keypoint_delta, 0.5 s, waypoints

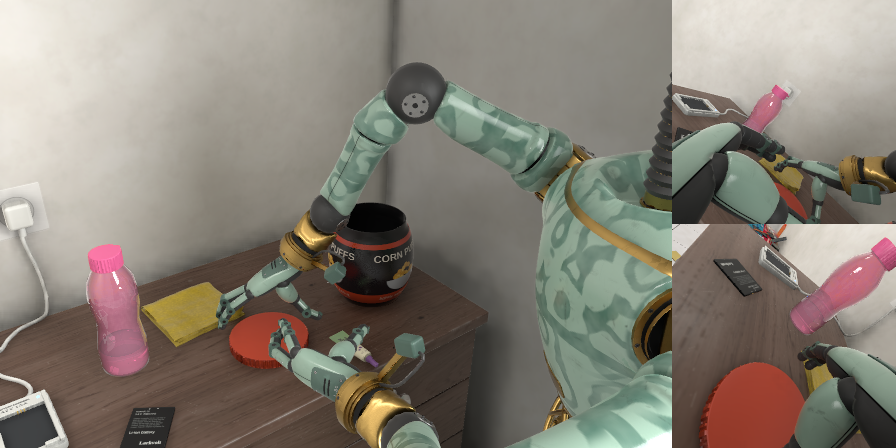R -98 560 752, 3 100 1, -100 3 -9, 81, tips 13 -31 89, 18 110 90, 3 111 91. L -18 459 609, 5 9 99, 100 0 -5, 81, tips 13 11 103, 17 -87 105, 3 -90 105. Camera 599, 0 46 89, 100 0 0

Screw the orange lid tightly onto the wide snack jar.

R499508498503499500503501499t500500500i500500500m500500500 L500500499t500500500i500499500m500500500
